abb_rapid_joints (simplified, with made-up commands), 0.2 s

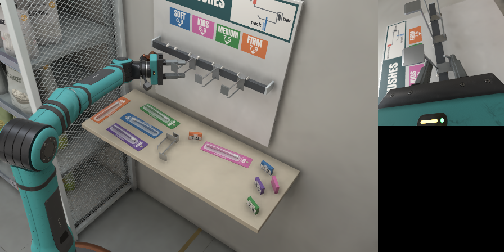R joints -37 -2 107 -97 69 17, 704 228 337, 86 -51 1, 2 1 -100, 45. Camera -11 -777 1111, 46 60 -65, 82 -58 4
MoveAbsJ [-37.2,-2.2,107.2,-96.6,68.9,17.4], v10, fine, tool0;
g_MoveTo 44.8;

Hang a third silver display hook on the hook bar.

MoveAbsJ [-37.2,-2.1,107.4,-97.2,69.0,17.9], v20, fine, tool0;
g_MoveTo 63.8;
